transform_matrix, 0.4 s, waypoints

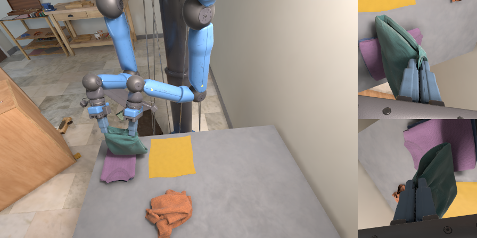R 453 -87 1050, 40 29 -87, -83 -30 -48, 6. L 406 43 1049, 49 3 -87, 83 30 48, 6. Base. Camera 703 490 1643, -57 -36 -73, -48 88 -6
right matrix: 0.402 -0.825 0.397 0.453 -0.908 -0.303 0.291 -0.087 -0.120 -0.477 -0.871 1.050; gripper: 0.006
left matrix: -0.273 0.828 0.490 0.406 0.954 0.299 0.028 0.043 -0.123 0.475 -0.871 1.049; gripper: 0.006
base: 0.000 0.000 0.000

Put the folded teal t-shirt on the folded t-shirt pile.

right matrix: 0.468 -0.828 0.308 0.463 -0.874 -0.382 0.299 -0.121 -0.130 -0.409 -0.903 1.043
left matrix: -0.367 0.824 0.432 0.405 0.921 0.386 0.046 0.004 -0.128 0.415 -0.901 1.043; gripper: 0.007
